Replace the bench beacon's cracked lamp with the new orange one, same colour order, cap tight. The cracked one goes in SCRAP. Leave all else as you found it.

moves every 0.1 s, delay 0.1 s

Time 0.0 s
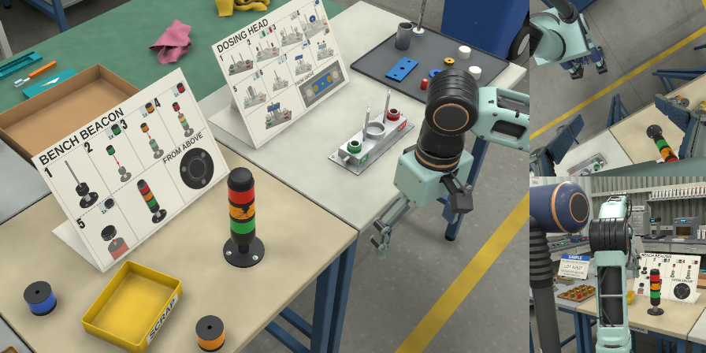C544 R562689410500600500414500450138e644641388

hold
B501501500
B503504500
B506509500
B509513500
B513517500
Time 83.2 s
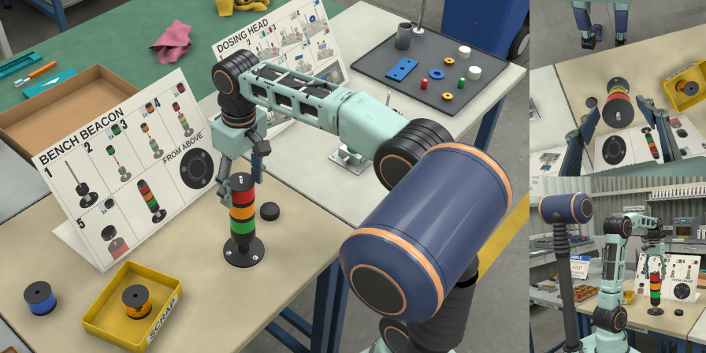C544 R488717467500600500433500425080e553643407

R500469500
R501464502
R504466507
R509476518
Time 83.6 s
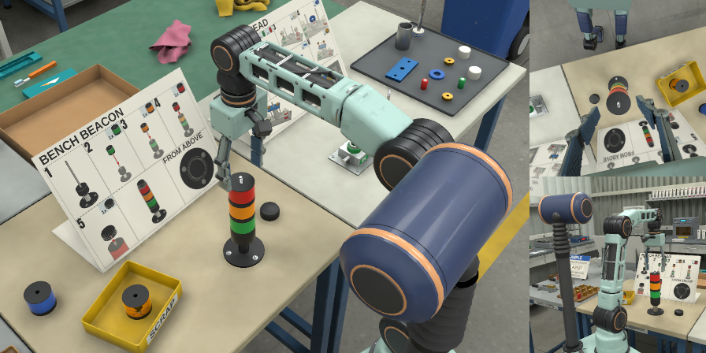C544 R489702468500600500433500425080e553643408

R516488530
R521498539
R523505543
R522515541
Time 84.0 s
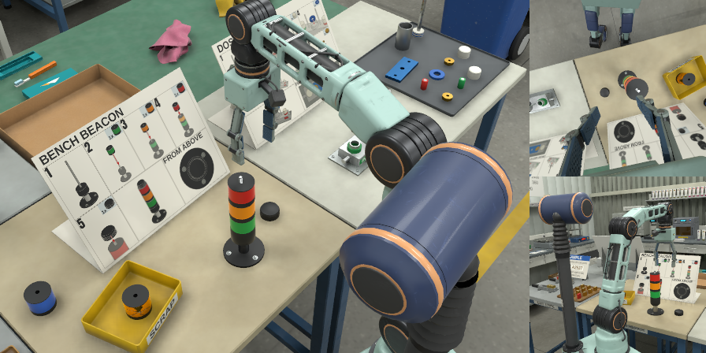C544 R496699481500600500433500425080e551645413

R519527534
R513538525
R507546513
R502550505
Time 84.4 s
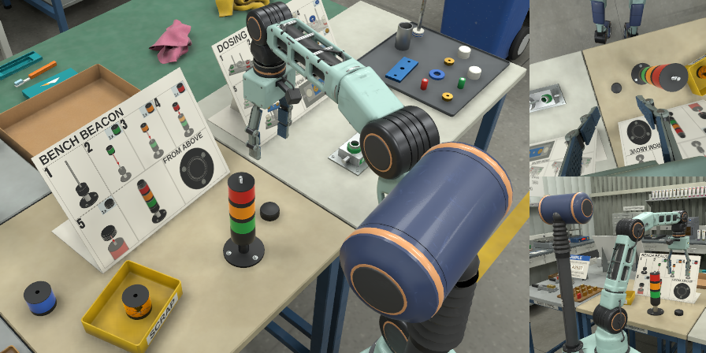C544 R503712494500600499433500425080e550647421

R501550501
R500549500
R500549500
R500547499
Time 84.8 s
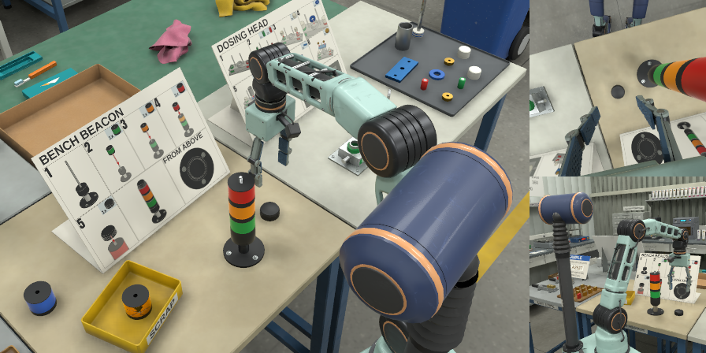C544 R504735495500600500433500425080e550648422

R500542499
R500535500
R500528500
R500520500
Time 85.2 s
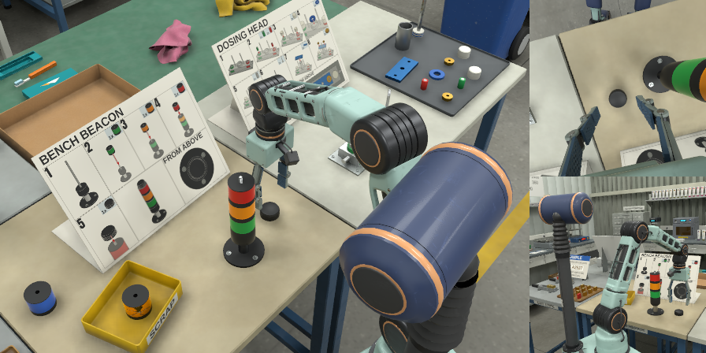C544 R504754495500600500433500425080e547650426

R500512500
R500506500
R500502500
hold
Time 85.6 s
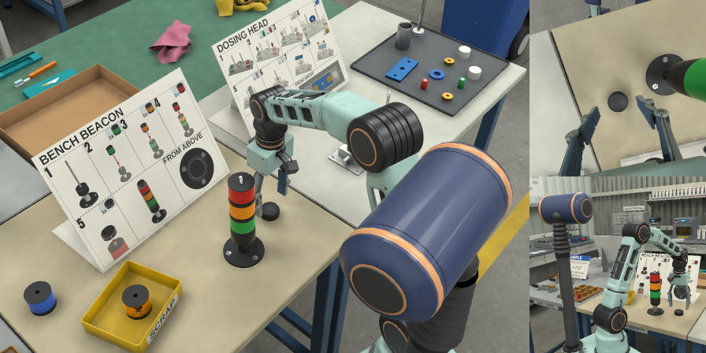C544 R504757495500600500433500425080e546651427

hold
R500505500
R500510500
R500514500
R501516500
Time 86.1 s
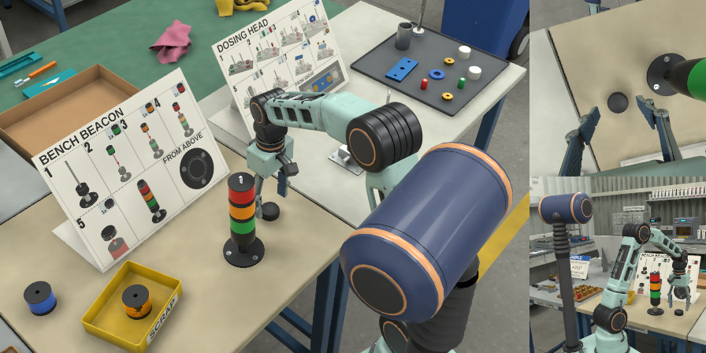C544 R504760495500600500433500425080e546651429

R501513500
R500508500
R500503500
hold
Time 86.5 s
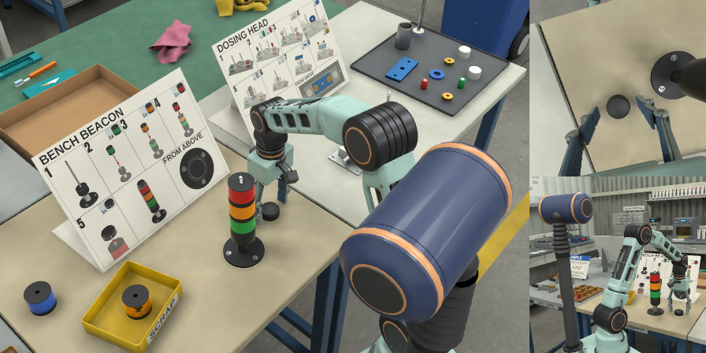C544 R504765495500600500433500425080e545652430

hold
R500500500500500500460
R500500500500500500460
R500500500500500500460
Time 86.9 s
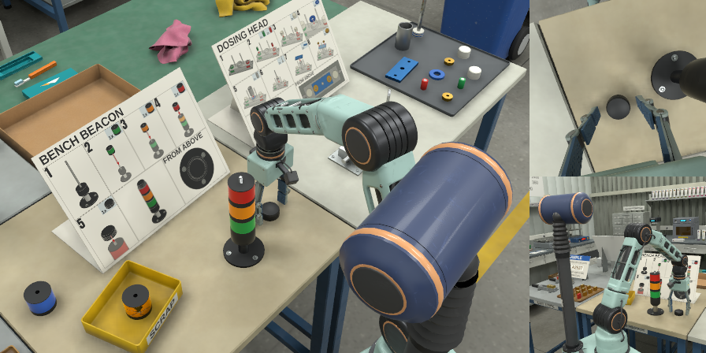C544 R504765495500600500433500425070e545652430

R500500500500500500466
hold
hold
R500499500
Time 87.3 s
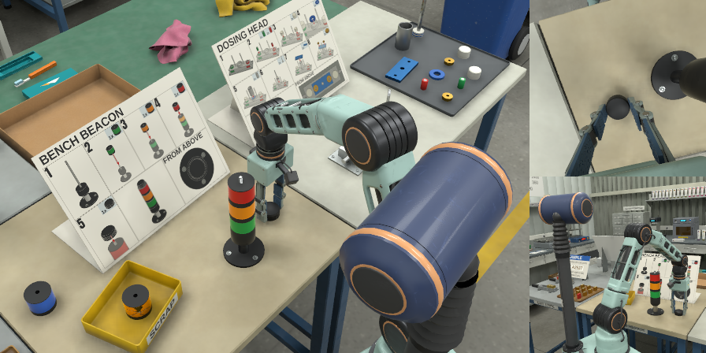C544 R504765495500600500433500425047e545652430

R500494500
R500487500
R500474500
R500463500
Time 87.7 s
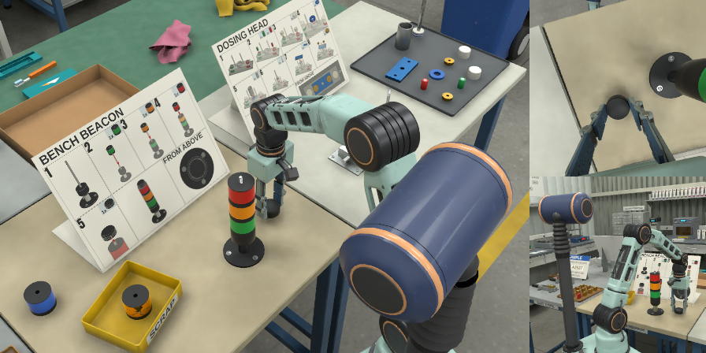C544 R504759495500600500433500425047e546651428

R500455499500498500500
R500451500500493500500
R500452500500477500500
R500453500500461500500
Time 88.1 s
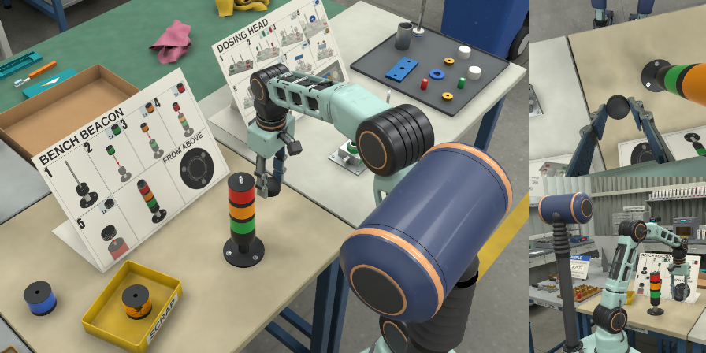C544 R504738495500600501447501415047e550648422

R500455500500453500500
R500456500500449499500
R500457500500448499500
R499458499500449500500
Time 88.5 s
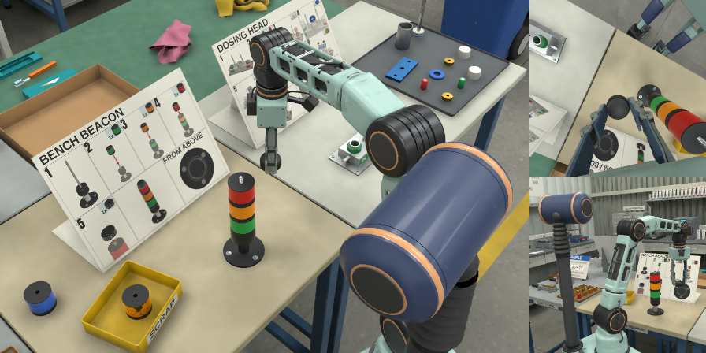C544 R504721495500600501509501400047e552647421

R499460498500449500500
R497463495500448499500
R494469489500448499500
R490475484500448500500
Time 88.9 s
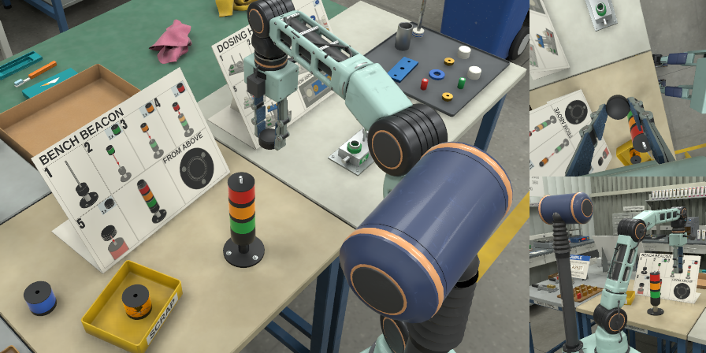C544 R503703493500600501577501436047e553647422

R488481479500448500500
R486487475500449499500
R482493469500448499500
R481497467500452500500
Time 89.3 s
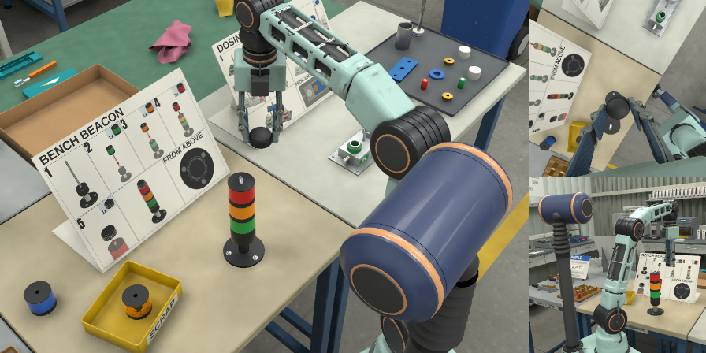C544 R497696483500600501600500509047e554646419

R486499475499466500500
R493500487499482500500
R495501492499488501500
R496501492500490501500
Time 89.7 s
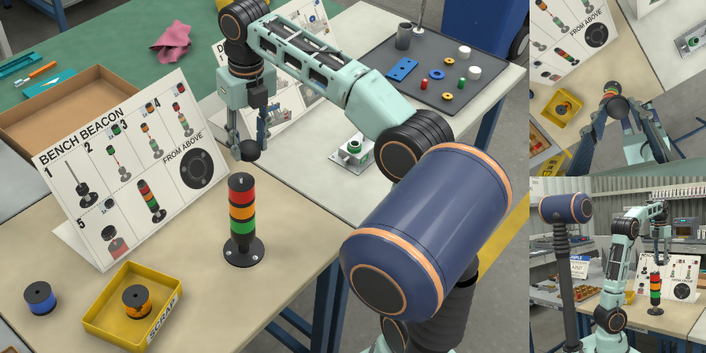C544 R492696473500600500584500554047e555644414

R496501492500490500500
R495500493500489500500
R495501493500489500500
R495502492500490500500e508501508
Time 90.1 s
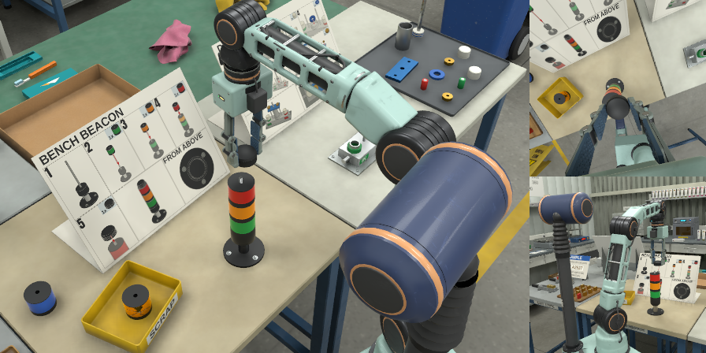C544 R490696470500600501576500566047e555644413

R495507492500489500500e515502516
R497513493500488500500e517503518
R497513493499491501500e513502512
R498509496e505501504
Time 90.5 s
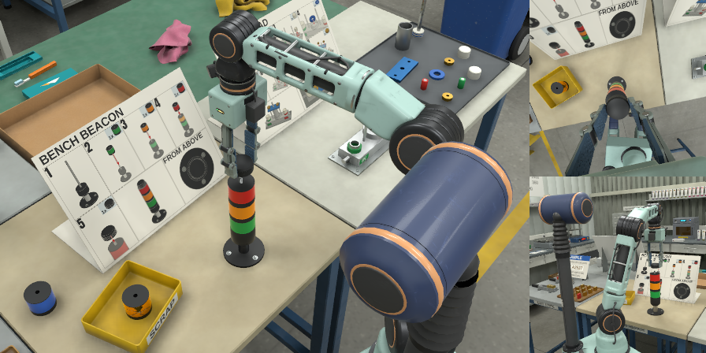C544 R488700467500600501564499577047e560645418

R499505499e501500501
hold
hold
R500499499501500500500
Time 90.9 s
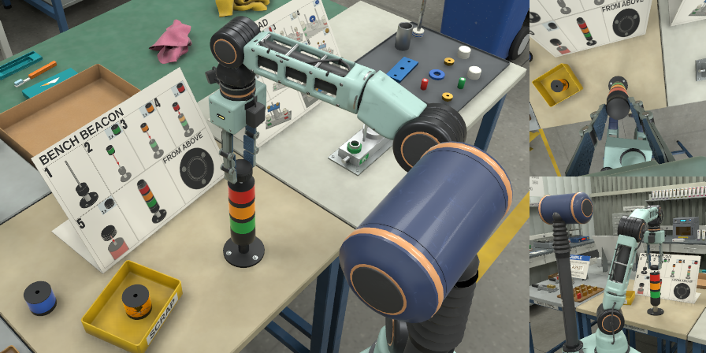C544 R488702467499600500563500578047e561645419

hold
hold
R500500501
R500502501
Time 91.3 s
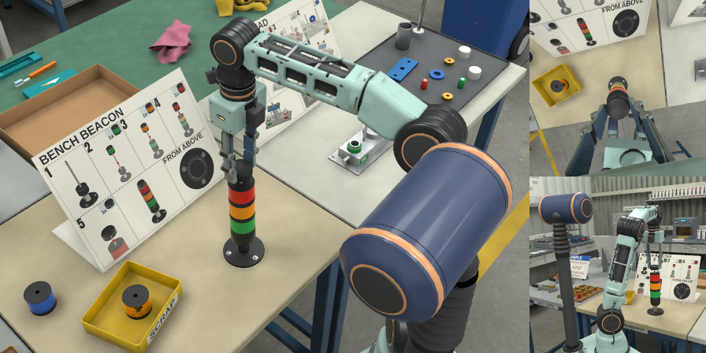C544 R488702466499600501563500578047e562645419

R500504501
R500505500500500499500
R500505500
R500505500
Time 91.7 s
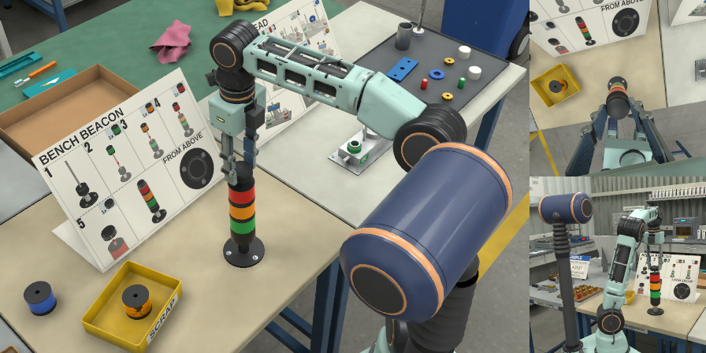C544 R488704467500600501563499578047e561645419

R500505500
R500505500
R500505500
R500504500
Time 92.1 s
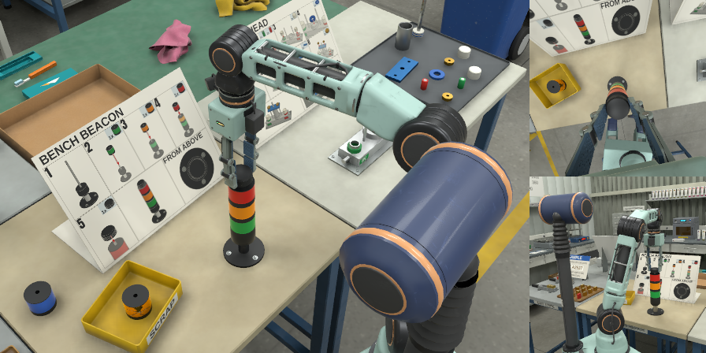C544 R488706467500600501563499578047e562645419

R500504500
R500503500
hold
hold
R501503500500523500500
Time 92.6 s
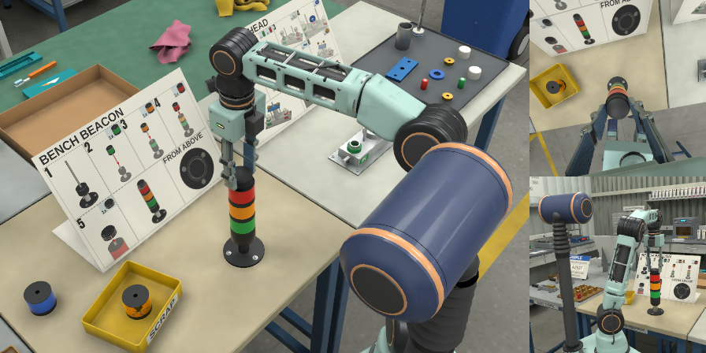C544 R488707467500600501563499578047e562645419

R501503500499545500500
R501503500499553500500
R501503500500555500500
R500503500500554500500
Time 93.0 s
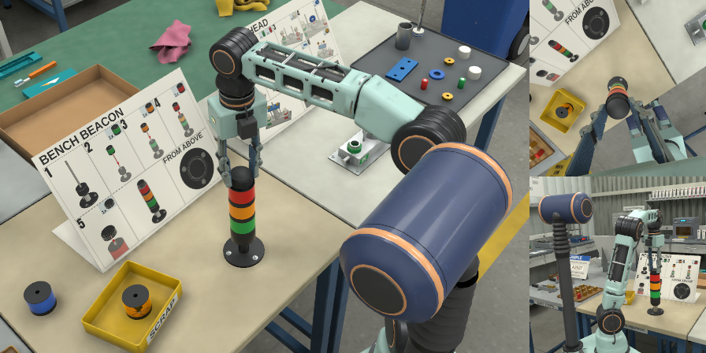C544 R488707467500600501597500525047e560644416

R500503500500554501500
R500502500500554501500
R500502500499554501500
R500502500499554501500
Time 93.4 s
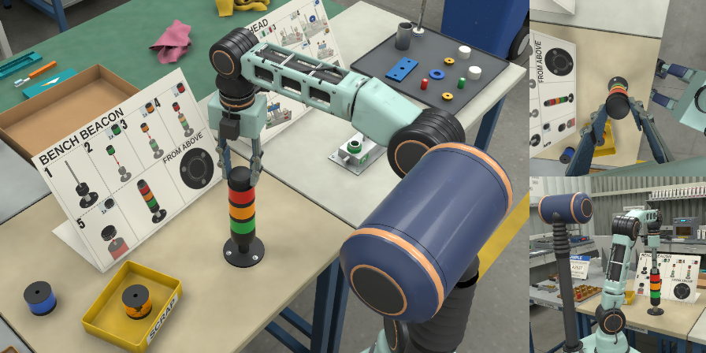C544 R488707467500600501585500447047e558644414

R500502500500554500500
R500502500500554500500
R500502500500554500500
R500502500500554500500
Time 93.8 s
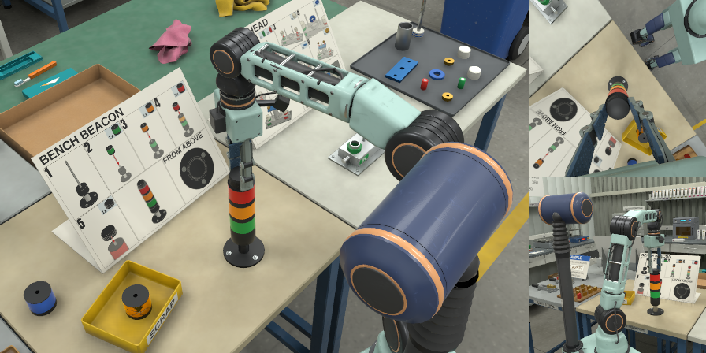C544 R488707467500600500519501402047e557644413

R500502500500554500500
R500502500500554500500
R500502500500555500500
R500502500500555500500
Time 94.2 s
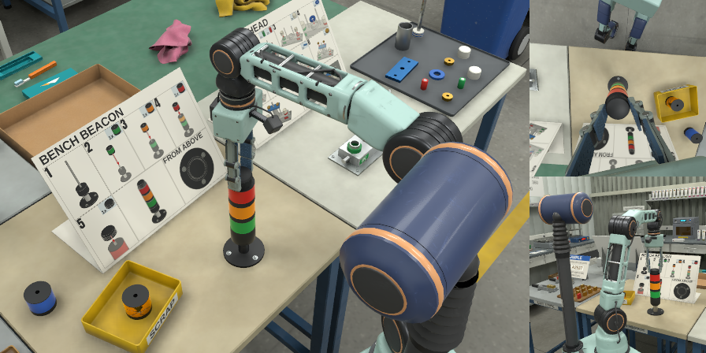C544 R488707466500600501451501413047e557643412

R500502500500555500500
R500502500500554500500
R500502500500555501500
R500502500500555501500
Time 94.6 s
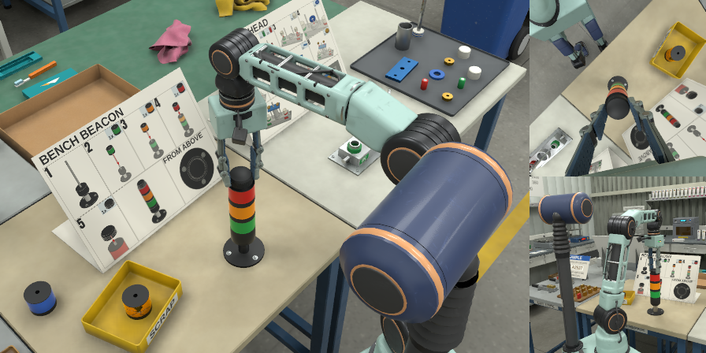C544 R488707466500600501401500487047e556643411

R500502500500554500500
R500502500500554501500
R501502500500555501500
R501502500500555501500
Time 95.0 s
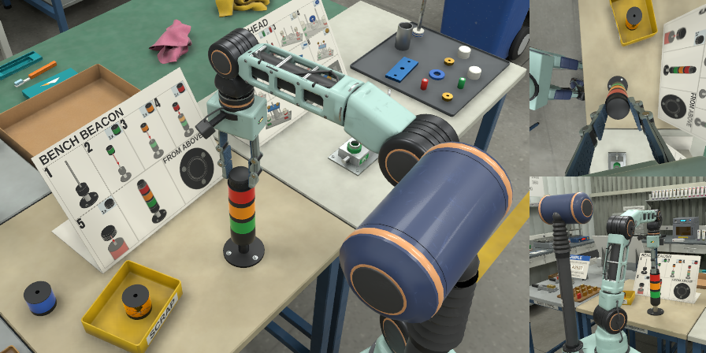C544 R488707466500600501423500564047e555643410

R501502500500554500500
R501502500500554500500
R501502500500555500500e502500501
R501501500500554500500
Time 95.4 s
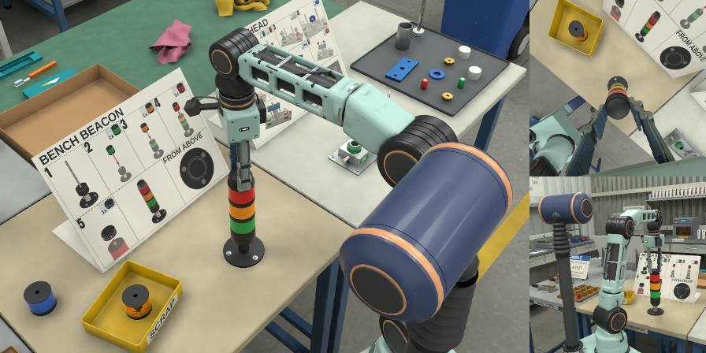C544 R488707467500600501483499599047e555643409

R501501500500551500500
R501502500500535500500
R501502500500516500500e496500496
R501502500500508500500
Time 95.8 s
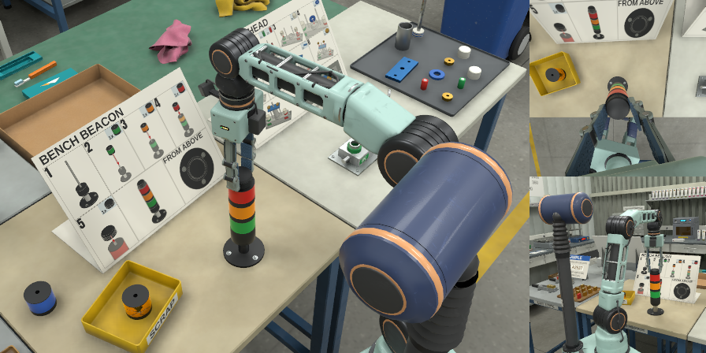C544 R488707467500600501550500587047e555643410

R500503500499506499500e492500493
R500503500499506499500e488500490
R500503500500506500500e489500488
R501503500500506500500e489501489
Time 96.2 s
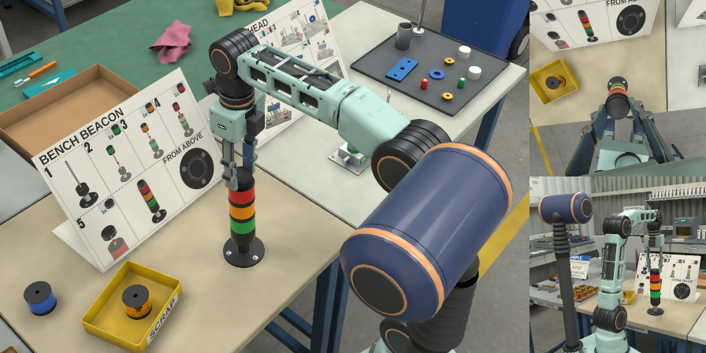C544 R488707467500600500559500581047e551643405

R501504500499505499500e487502490
R500503500499505499500e486502489
R500503500500506500500e486502487
R500503500500506500500e487502488
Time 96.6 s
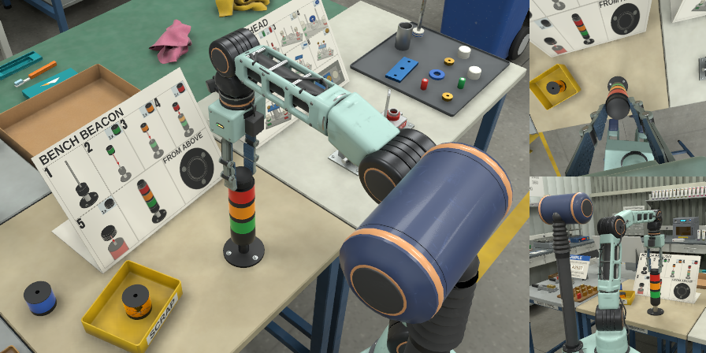C544 R488707467500600500565500576047e547644402

R500503500500506500500e487503490
R500503500500506500500e487503490
R500503500500506499500e487503491
R500503500500506499500e487503492
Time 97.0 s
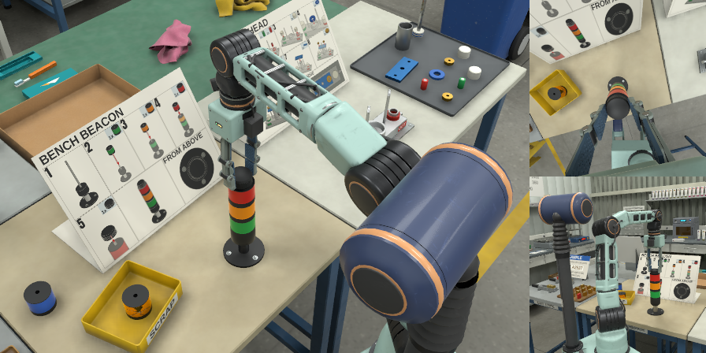C544 R488707467500600501571500570047e541645397

R500503500500506500500e487504492
R500503500500506500500e487505492
R500503500500505499500e486506492
R500503500500505500500e487505493
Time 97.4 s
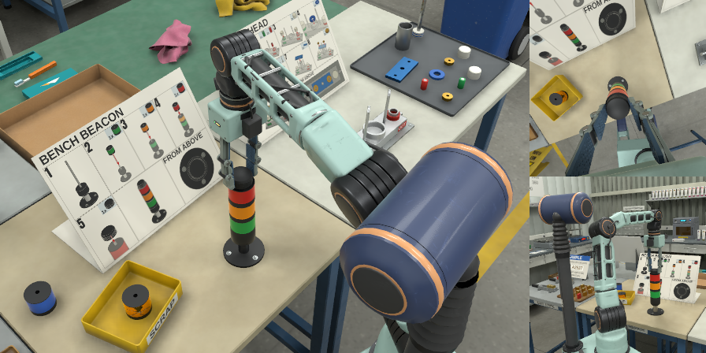C544 R488707467500600501577500564047e536646393

Re491503495
hold
hold
R500500500
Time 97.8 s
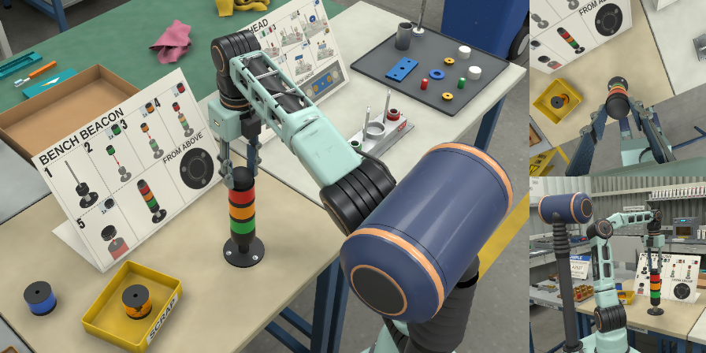C544 R488707467500600501580500560047e533648391

hold
hold
hold
R500500500500500500513
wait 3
